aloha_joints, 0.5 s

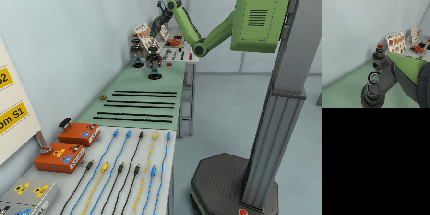R joints 43 8 106 -105 50, 638 -207 1084, 32 34 -88, 72 -69 -1, 30, tips 15 15 124, 15 76 125, 6 45 63, -10 42 56. Torso joints 706. Base. Camera 16 907 1303, 40 -76 -51, -90 -44 -4
[0.747, 0.143, 1.856, -1.833, 0.878, 0.32, 0.015, 0.015, 0.124, 0.015, 0.076, 0.125, 0.006, 0.045, 0.063, -0.010, 0.042, 0.056, 0.706, 0.000, 0.000, 0.000]

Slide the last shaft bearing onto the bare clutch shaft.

[0.657, 0.141, 1.850, -1.738, 0.890, 0.15, 0.016, 0.037, 0.121, 0.017, 0.056, 0.121, 0.006, 0.045, 0.063, -0.010, 0.043, 0.056, 0.706, 0.000, 0.000, 0.000]
